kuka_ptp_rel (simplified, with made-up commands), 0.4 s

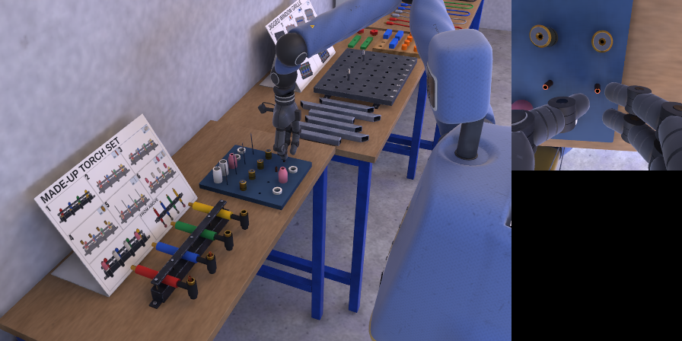R joints 134 48 -128 124 -73 22 -116, 623 -297 44, 0 -1 -100, 10 -99 1, 14, tips 0 -19 176, 15 17 178, -15 17 178. Torso joints 505. Base. Camera -79 963 998, 45 -68 -58, -86 -52 -5

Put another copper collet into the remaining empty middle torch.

PTP_REL {A1 -1.55, A2 0.09, A3 -0.17, A4 0.28, A5 0.72, A6 -1.67, A7 0.38}
GRIP(5.5)
SET_thumb({thumb_x 0.0, thumb_y 4.5, thumb_z 0.2})
SET_index({index_x 0.0, index_y -6.6, index_z 0.0})
SET_middle({middle_x 0.0, middle_y -5.2, middle_z 0.2})
